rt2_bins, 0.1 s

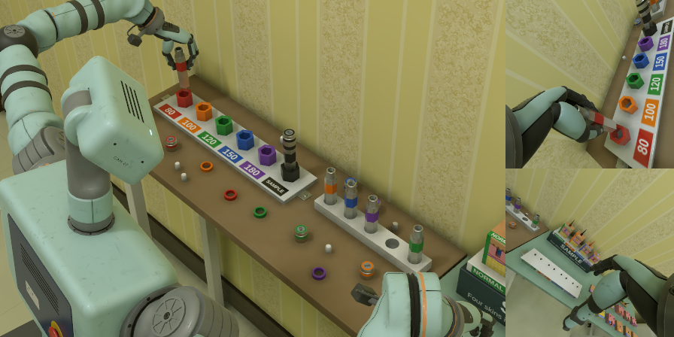R 317 -470 329, 0 0 -100, 100 0 0, 81, tips 13 -10 103, 18 89 104, 3 90 105. L 502 545 126, 0 -1 -100, -92 39 0, 16, tips 13 -23 104, 21 -52 105, 5 -51 105. Base. Camera -212 -875 1237, 39 63 -67, 82 -57 -5

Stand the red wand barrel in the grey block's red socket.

0 128 128 128 128 128 128 0 128 128 128 128 128 128 128 128 128 128 129 125 128 128 128 251 128 128 128 128 128 128 128 128 128 128 128 128
